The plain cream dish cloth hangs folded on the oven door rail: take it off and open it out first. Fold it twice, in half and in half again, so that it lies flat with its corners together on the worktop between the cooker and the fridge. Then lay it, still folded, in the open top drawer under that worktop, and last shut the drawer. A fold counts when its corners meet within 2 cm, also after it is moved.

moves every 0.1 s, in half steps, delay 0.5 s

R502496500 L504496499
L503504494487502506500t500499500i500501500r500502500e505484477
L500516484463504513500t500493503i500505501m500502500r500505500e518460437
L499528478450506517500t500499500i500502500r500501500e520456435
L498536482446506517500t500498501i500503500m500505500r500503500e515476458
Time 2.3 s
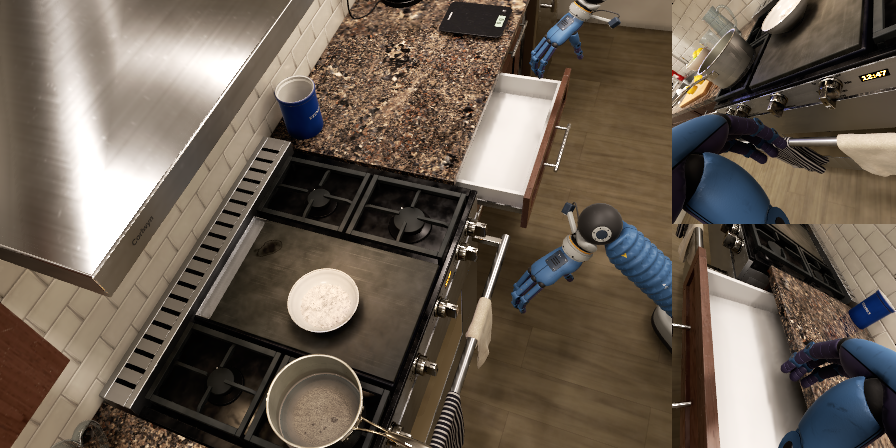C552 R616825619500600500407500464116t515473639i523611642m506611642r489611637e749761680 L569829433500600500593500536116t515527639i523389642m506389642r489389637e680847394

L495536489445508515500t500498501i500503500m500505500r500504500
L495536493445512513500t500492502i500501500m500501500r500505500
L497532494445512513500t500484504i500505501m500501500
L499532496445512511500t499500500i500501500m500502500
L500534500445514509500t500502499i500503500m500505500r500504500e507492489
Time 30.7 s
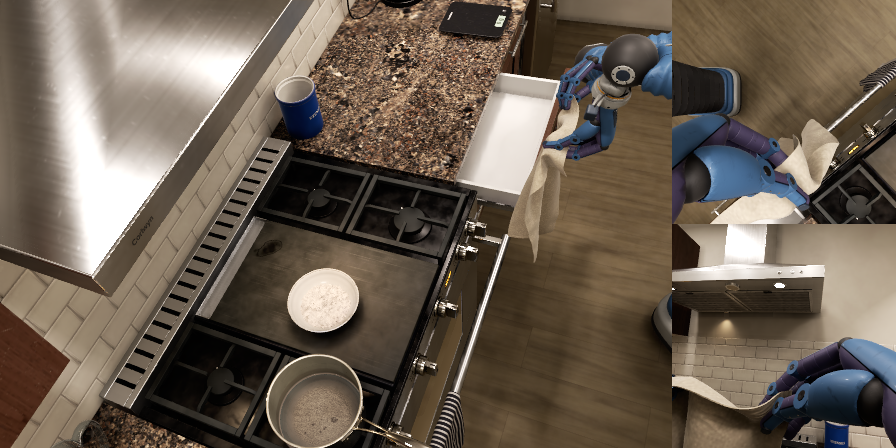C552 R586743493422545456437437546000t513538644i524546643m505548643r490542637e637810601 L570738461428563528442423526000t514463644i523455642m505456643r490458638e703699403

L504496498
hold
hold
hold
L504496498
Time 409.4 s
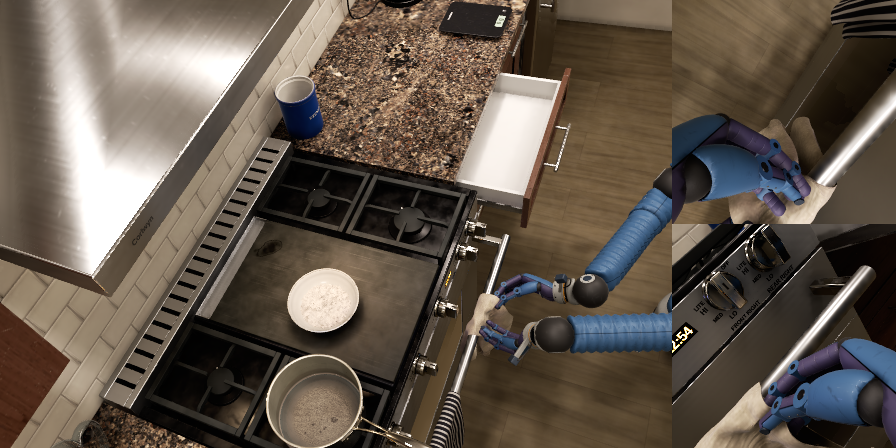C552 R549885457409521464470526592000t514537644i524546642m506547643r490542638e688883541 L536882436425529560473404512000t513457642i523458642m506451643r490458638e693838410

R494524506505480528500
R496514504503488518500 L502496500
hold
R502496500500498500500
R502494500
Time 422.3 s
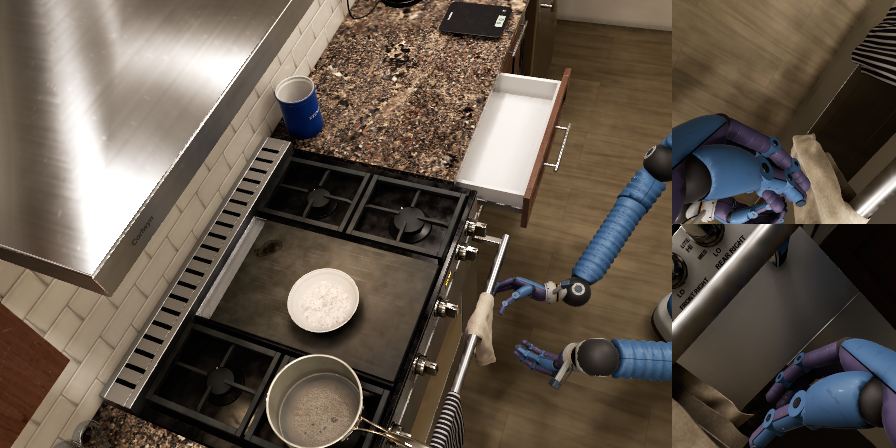C552 R551918473417497444444500583029t515519644i523564642m506564642r490564638e689886565 L556878419425529560473404512000t514459643i524453643m505451643r490454638e712850390

hold
hold
hold
hold
hold
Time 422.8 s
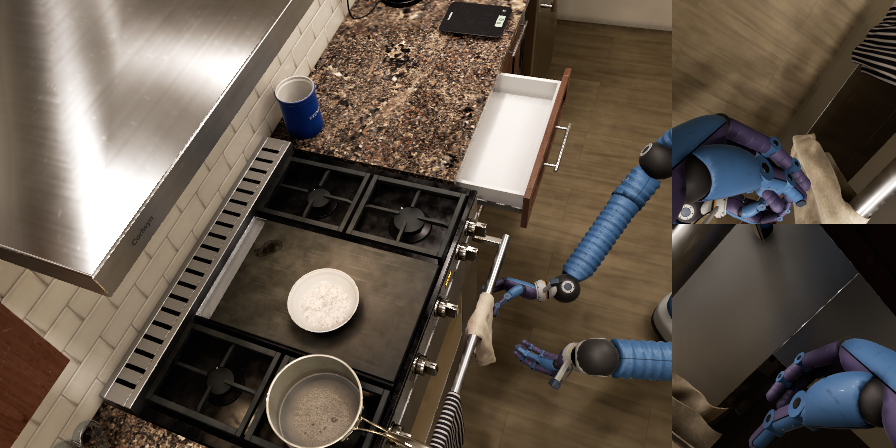C552 R547924476421500439439500579030t515519644i523564642m506564642r490565638e686884566 L555878419425529560473404512000t514459643i525453643m505451644r490454638e711850390

hold
hold
hold
hold
hold
hold
hold
hold
hold
hold
hold
hold
hold
hold
hold
hold
hold
hold
hold
hold
Lm500502499
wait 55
R498498504494488492500i500499500r500499500
R494502508487478485500t500501500m500499500
R495502514485474481500t500504501i500499500e484486547
R495500512485474481500t500501500r500499500e482484547
R495500510485472481500t500503500i500499500e482482541
R496504508485472481500t500506500i500496499m500498499r500499500e482482535
R495502512487474483500t501500500i501500500m499500500
R495502512487474483500t500504500i500498500m500498500r500499500
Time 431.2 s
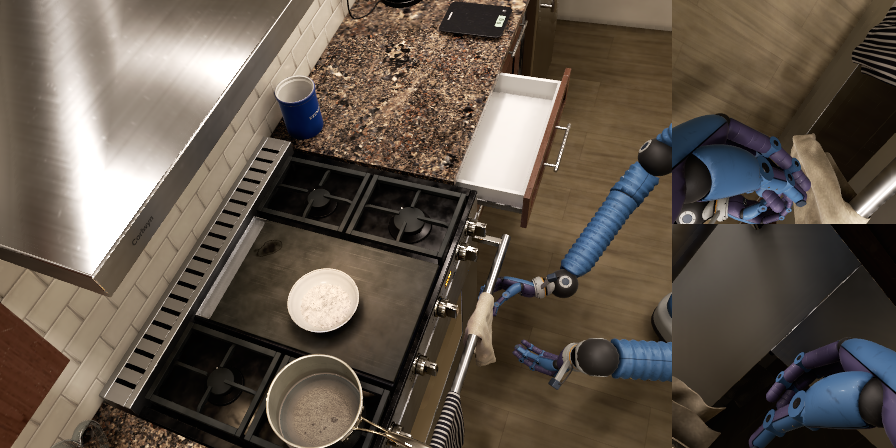C552 R547925476426502433433507574030t515519644i523564642m506564642r490564638e686883571 L555878419425529560473404512000t514459643i525453643m505451643r490454638e711850390

R495502510485474481500t500497500i500500501m500499501
R494502508487474483500
R498500506493484488500
hold
hold
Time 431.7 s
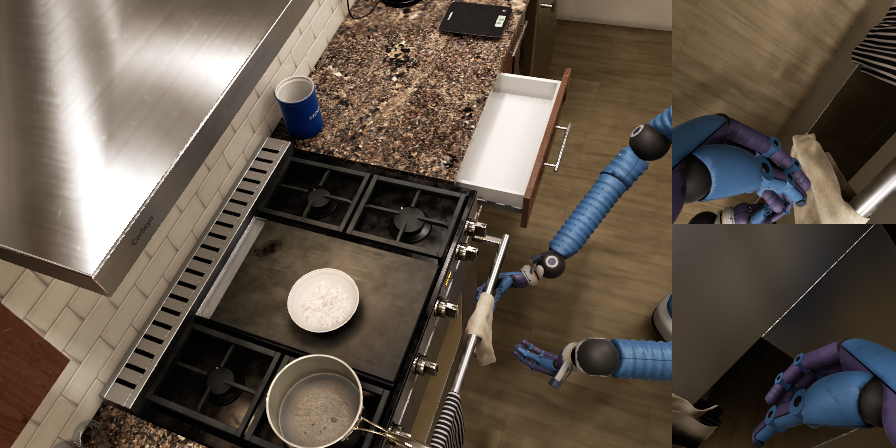C552 R546927478445502417421529553022t515525645i523561641m506562641r490563638e682879583 L555878419425529560473404512000t514459643i525453643m505451643r490454638e711850390

R502494498
hold
hold
hold
hold
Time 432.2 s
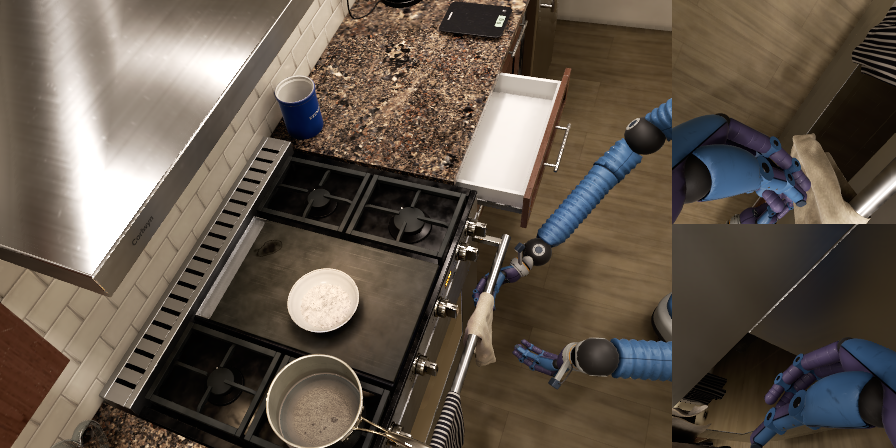C552 R545929480459500409418544536024t515522645i523561642m506561642r490563638e679876586 L555878419425529560473405512000t514459643i525453643m505451643r490454638e712850390

R504490498
hold
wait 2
Lm501503499
R502492498
hold
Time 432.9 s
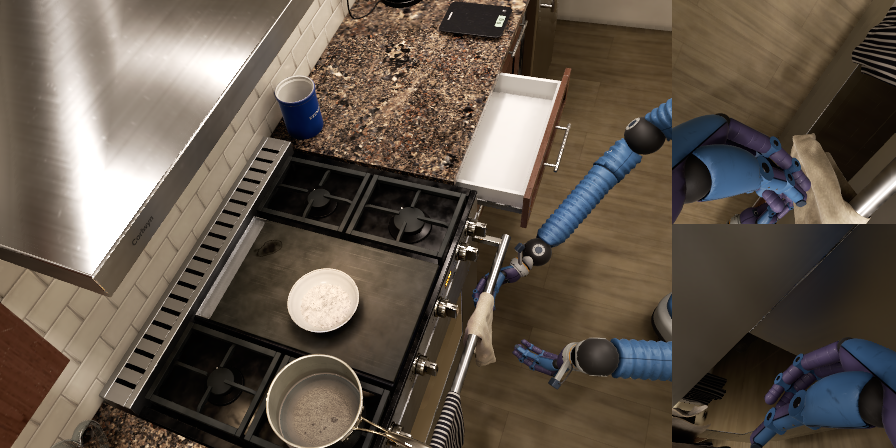C552 R545928479459500409418544537024t515522645i523561642m506561642r490563638e679876586 L555878419425529560473405512000t514459643i525453643m505451643r490454638e712850390

R502480496502504506500 Lt500504499
R502462492511514515500 Lm499502499
R501448488515522523500
R499446488517524525500
R501446486517522525500
R499444486515522527500
